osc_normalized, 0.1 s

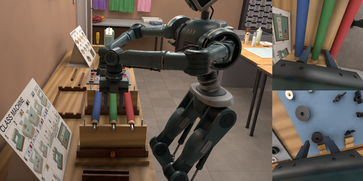R 468 -314 53, 0 1 -100, 23 97 1, 56. L 518 265 183, 0 0 -100, -99 16 0, 46. Base. Camera 700 1243 651, -25 -90 -37, -97 25 5

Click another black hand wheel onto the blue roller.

[0.000, 0.001, -0.046, 0.000, 0.001, -0.007, -0.02, 0.000, 0.000, 0.000, 0.000, 0.000, 0.000, 0.16, 0.000, 0.000, 0.000]
